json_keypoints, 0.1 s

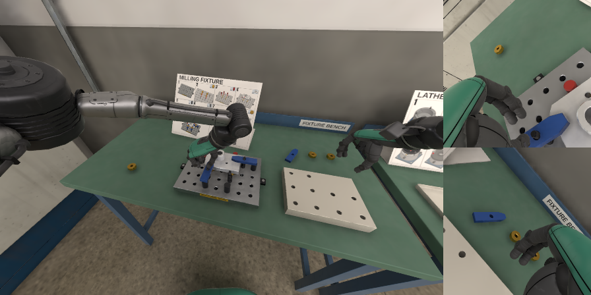R 432 -403 148, -1 1 -100, 100 4 -1, 48, tips 15 15 124, 24 78 126, 6 78 125, -10 40 66, -21 39 60. L 474 43 100, 0 0 -100, -30 -95 0, 19, tips 14 -33 123, 23 -66 125, 6 -67 125, -10 -43 56, -22 -42 51. Base. Head -2 35. Camera 132 -4 472, 75 -2 -66, -3 -100 0
{"right": {"points": [433.2, -403.6, 268.3, 397.7, -404.3, 148.6, 465.9, -401.7, 147.9], "thumb": [14.6, 14.9, 124.2], "index": [23.7, 78.3, 125.7], "middle": [6.3, 78.0, 125.4], "ring": [-9.6, 40.0, 65.9], "little": [-21.4, 39.3, 59.8]}, "left": {"points": [474.1, 43.8, 219.8, 468.0, 24.8, 99.9, 479.8, 61.8, 99.7], "thumb": [14.2, -32.9, 122.6], "index": [23.3, -66.5, 124.5], "middle": [6.4, -66.9, 124.8], "ring": [-10.3, -42.7, 55.6], "little": [-22.2, -41.9, 50.6]}, "base": [0.0, 0.0, 0.000], "head": [-0.028, 0.619]}

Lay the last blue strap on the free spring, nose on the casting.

{"right": {"points": [466.0, -389.6, 251.9, 432.2, -395.7, 131.9, 498.9, -382.5, 131.8], "thumb": [14.7, 14.6, 124.1], "index": [24.0, 78.9, 124.9], "middle": [6.3, 78.1, 125.3], "ring": [-9.6, 40.2, 65.9], "little": [-21.2, 39.2, 59.9]}, "left": {"points": [463.4, 83.1, 238.4, 450.3, 54.7, 118.3, 476.3, 112.5, 118.5], "thumb": [14.2, -15.9, 124.6], "index": [23.3, -80.5, 125.5], "middle": [6.3, -79.9, 125.8], "ring": [-10.3, -40.7, 61.6], "little": [-21.2, -39.9, 55.6]}, "base": [0.0, 0.1, 0.000]}
